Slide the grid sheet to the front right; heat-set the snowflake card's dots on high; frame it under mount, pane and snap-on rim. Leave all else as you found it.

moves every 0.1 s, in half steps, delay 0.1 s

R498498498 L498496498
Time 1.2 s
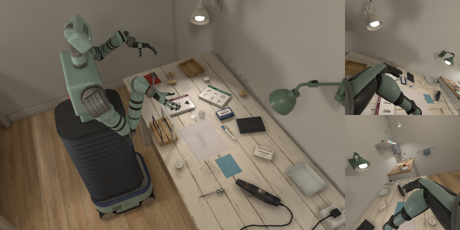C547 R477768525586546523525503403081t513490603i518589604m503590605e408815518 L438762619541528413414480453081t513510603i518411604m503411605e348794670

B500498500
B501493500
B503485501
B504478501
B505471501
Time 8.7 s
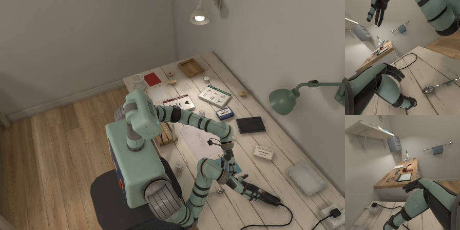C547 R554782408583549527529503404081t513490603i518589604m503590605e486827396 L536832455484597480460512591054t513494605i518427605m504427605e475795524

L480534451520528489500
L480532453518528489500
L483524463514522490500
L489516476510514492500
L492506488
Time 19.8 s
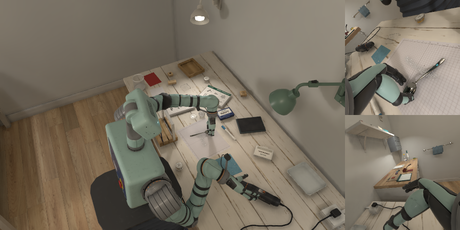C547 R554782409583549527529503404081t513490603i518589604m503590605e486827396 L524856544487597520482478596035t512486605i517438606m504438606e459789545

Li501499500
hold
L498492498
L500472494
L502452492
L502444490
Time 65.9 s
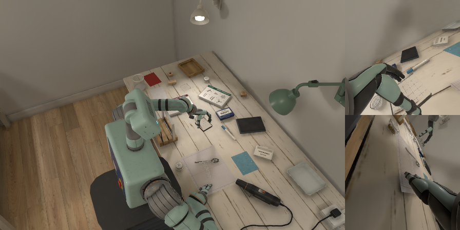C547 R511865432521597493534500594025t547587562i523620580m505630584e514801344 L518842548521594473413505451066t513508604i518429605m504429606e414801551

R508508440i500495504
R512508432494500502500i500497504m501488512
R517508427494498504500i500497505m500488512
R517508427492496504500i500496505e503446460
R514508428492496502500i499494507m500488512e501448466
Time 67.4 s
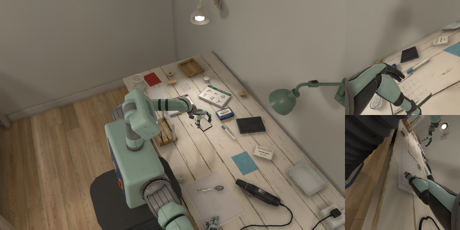C547 R518865388522597497515500599025t547587563i522621581m502629585e504768316 L518842548521594473413505451066t513508604i518429605m504429606e414801551

hold
Rm504488511
hold
hold
hold
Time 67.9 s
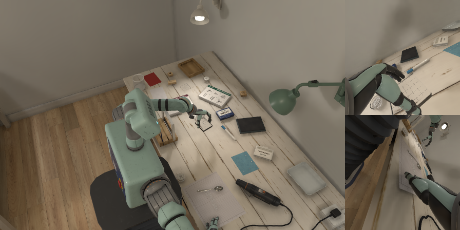C547 R518865388522597497515500599025t547587563i523621581m503629585e504768316 L518842548521594473413505451066t513508604i518429605m504429606e414801551

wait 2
Ri500495506m504488512
R498506492 L498496486
R498500492 L499498466500498500500
R498490492 L500502444500496500500
R500478492m504490509 L499502424500494500500
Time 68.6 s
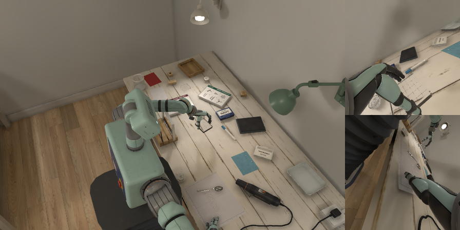C547 R518864387522597496516500599023t547587563i523618584m504627589e505766316 L518842543522594473414505450066t513508604i518429605m504429606e414804548

R500462494i500500499m503493506 L499502412500494500500
R498440498i500503497m501499500 L497504410500494500500
R498436500i500504495m498508492 L497504410500494500500
R498450500i500503496m497510491 L497504410500494500500
R498468500m497508493 L497506412500494500500
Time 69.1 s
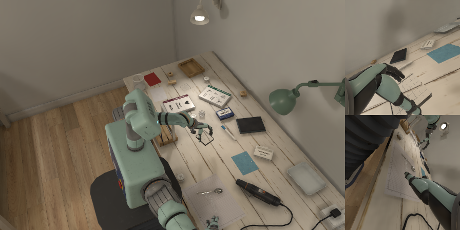C547 R518851386522597494516503599022t547587563i523619583m506623591e505754315 L518844519523594474417505444066t513508604i518429605m504429606e417817535

R498486500m498503496 L497506412500494500500
Rm499501498 L497504410500494500500e518538437
Rm500500499 L497504410500492500500e518534435
Rm500499500 L499506414498494500500e516528433
L499508418498494500500e514522434
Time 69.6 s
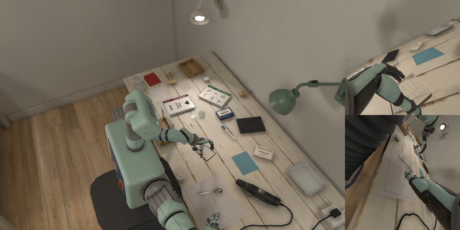C547 R518849386522597494516503599024t547587562i523620581m504627589e505752315 L518846494525594476421505439066t513508604i518429605m504429606e422827516

Rm500503496 L500518430
L504528448500498500500
L507532466
L505532482
Rm500499500 L500526492
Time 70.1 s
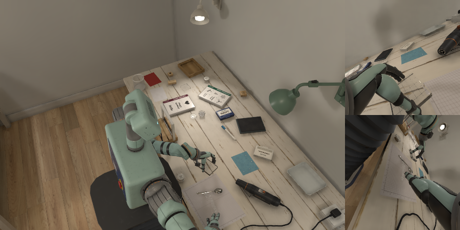C547 R518849386522597494516503599024t547587562i523620581m504626589e505752315 L519854479525594477423505437066t513508604i518429605m504429606e424829507

Rm500503497 L498516498
L498506500
hold
Rm500500499
Rm500500499
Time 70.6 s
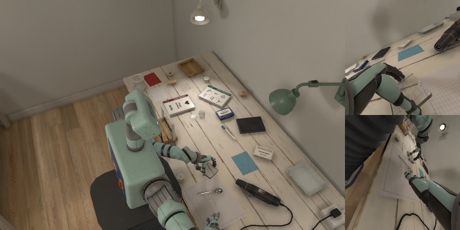C547 R518849386522597494516503599025t547587562i523620581m504628587e505752315 L519857478525594477423505437066t513508604i518429605m504429606e424829507

hold
Rm500499500
Rm500503496
R496496502 L496498504
R496496504
hold
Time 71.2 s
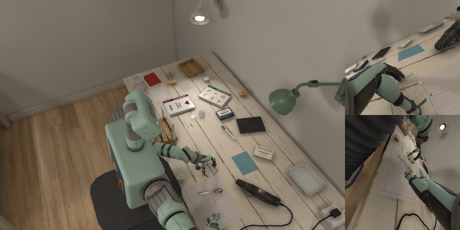C547 R518849387522597494516503599023t547587562i523620581m504626589e505752315 L519857479525594477423505437066t513508604i518429605m504429606e423829507

hold
R498498500
Li500505500m499503500
Rm500499500 Lt500496501i500502500m500501500
Rm500503496 Lt500501500i500499500m501500500
Lm501499500
Lt500501500i500498500m500498500
Rm500503496 Lt500501500i500498500m500497500
Lt500503499i500497500m500496500
Rm500499500 Lt500501500i500487500m500487500
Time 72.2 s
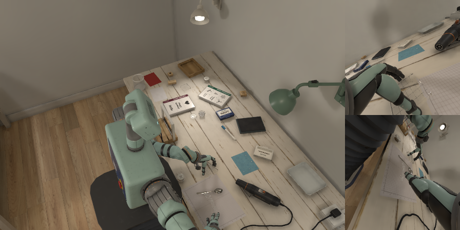C547 R518849387522597494516503599024t547587562i523620581m504626589e505752315 L519857479525594476423505437072t513511603i518426605m504426606e423829507

Rm500503497 Lm500485500
Li500490498m500488499
hold
Rm500500499 L496482504e502498504
Rm500500499 L494456506e502500502
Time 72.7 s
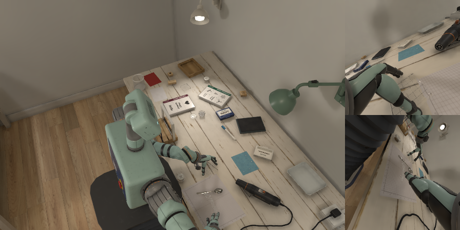C547 R518849387522597494516503599025t547587562i523620581m504628587e505752315 L519857479525594477423505437081t513511603i518414605m504411605e424829507

L492440508e502502494
Rm500499500 L490438508t500499500e504502488
Rm500503496 L492454506e504502490
L496480504e502500496
Le502500500
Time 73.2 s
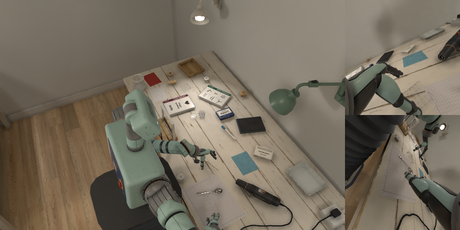C547 R518849386522597494516503599023t547587562i523620581m504625591e505752315 L517844480525594476423505437081t513510603i518415605m504410605e424829506

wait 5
Rm500499500
Rm500503496
hold
hold
Rm500503496
